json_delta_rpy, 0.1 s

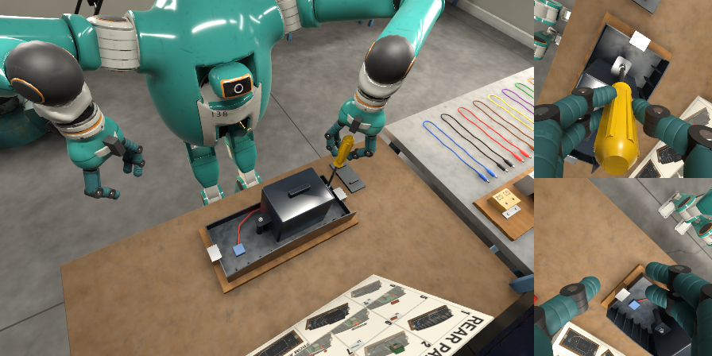R 337 -316 295, 0 0 -100, -69 72 0, 40, tips 0 -29 145, 12 28 147, -12 28 146. L 456 146 268, 0 0 -100, 90 44 0, 13, tips 0 15 143, 12 -13 144, -12 -18 145. Base. Camera 704 -227 742, -46 31 -83, 47 88 6

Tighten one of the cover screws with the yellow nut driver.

{"left": {"position": {"x": 0.3, "y": -0.9, "z": -0.1}, "rotation": {"roll": -0.1, "pitch": 0.1, "yaw": -12.4}, "grip": 0.00, "thumb": {"thumb_x": 0.0, "thumb_y": -2.4, "thumb_z": -2.4}, "index": {"index_x": 0.0, "index_y": 2.0, "index_z": -1.5}, "middle": {"middle_x": 0.0, "middle_y": 2.0, "middle_z": -1.5}}}
